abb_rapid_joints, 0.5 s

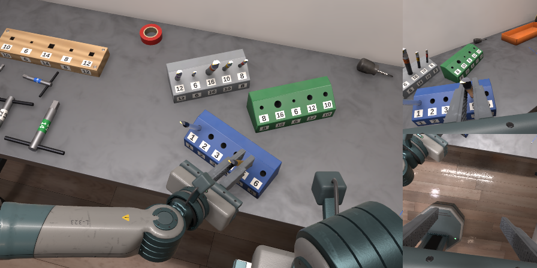R joints 153 34 -128 84 -43 102 -143, 532 -284 320, 0 0 -100, 0 -100 0, 128. L joints 115 1 -115 82 46 -43 91, 814 -182 128, 82 -38 -43, -43 -90 0, 11. Torso joints 455. Camera 448 -198 870, 47 13 -87, 25 -97 -1
T_ROB_R: MoveAbsJ [153.1,34.4,-127.6,83.8,-42.9,101.5,-143.0], vmax, fine, tool0;
T_ROB_R: g_MoveTo 128.0;
T_ROB_L: MoveAbsJ [114.5,0.7,-115.3,82.1,46.2,-42.6,91.0], vmax, fine, tool0;
T_ROB_L: g_MoveTo 11.2;
Set_torso [454.8];

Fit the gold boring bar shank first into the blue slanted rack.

T_ROB_L: MoveAbsJ [112.9,0.1,-115.4,80.6,44.8,-42.2,91.1], vmax, fine, tool0;
T_ROB_L: g_MoveTo 0.0;
